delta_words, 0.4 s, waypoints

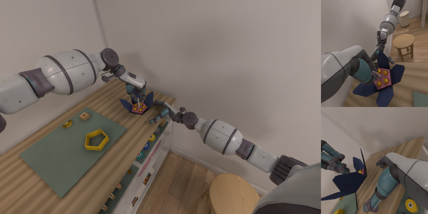R -63 599 576, -98 18 -10, -9 6 99, 119, tips 22 -23 146, 30 140 148, 6 140 148. L -124 490 571, 0 100 -1, -99 0 -10, 0, tips 21 -45 153, 24 -69 154, 9 -55 79. Base. Head -24 44. Camera 1463, 0 69 72, 100 0 0

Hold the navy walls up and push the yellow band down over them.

R left 64 down 6 near 6 tipaway 0t500499501i500500500m500500501 L right 1 tipaway 0t501489497i502511496m500500500 B500500500 E500500
